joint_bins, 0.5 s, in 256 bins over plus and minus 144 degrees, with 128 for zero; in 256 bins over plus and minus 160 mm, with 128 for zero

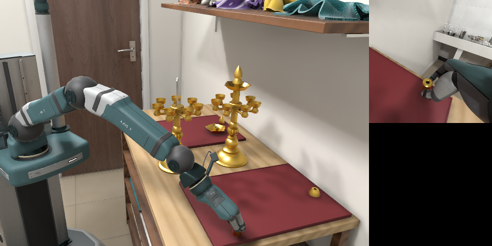R joints -13 53 64 16 43, 818 213 47, 18 47 -87, 94 -34 1, 12, tips 15 29 125, 15 67 125, 7 44 74. Torso joints 472. Base. Camera 1135 -386 619, -60 70 -39, 75 66 3

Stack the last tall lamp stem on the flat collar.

128 125 129 129 128 0 130 141 124 131 114 124 128 128 124 128 128 128 128
